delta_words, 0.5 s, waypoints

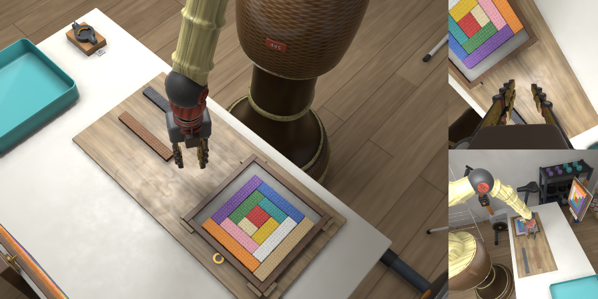R -49 1004 575, 0 100 0, -97 0 -24, 39. Base. Camera 1093, 3 86 52, 100 -3 0

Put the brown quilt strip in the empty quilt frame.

R left 119 down 20 away 105 ccw 30 B500500500
